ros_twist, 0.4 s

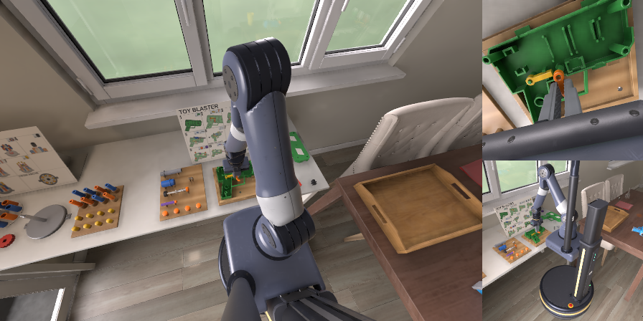R 360 79 816, -1 0 -100, -5 -100 0, 9. Base. Head -13 58. Camera 8 138 1519, 52 -12 -85, -23 -97 0

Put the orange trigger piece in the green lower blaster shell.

twist: {linear: {x: -0.004, y: -0.001, z: -0.042}, angular: {x: 0.00, y: -0.08, z: -0.01}}
gripper: {position: 0.000}
cmd_vel: {linear: {x: 0.000, y: 0.000}, angular: {z: 0.000}}
head: {pan: 0.00, tilt: 0.00}
